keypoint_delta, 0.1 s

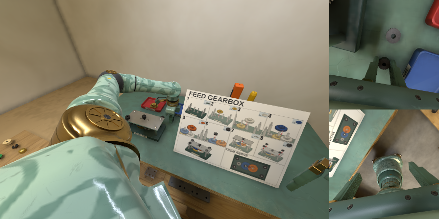R 295 275 41, 0 100 0, 47 0 -88, 110. L 42 509 535, -1 100 0, 31 0 95, 25. Base. Head 62 39. Camera 524, 0 63 78, 100 0 0

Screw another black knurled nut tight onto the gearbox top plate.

R500500500 L500487499490500477510500524 B500500500
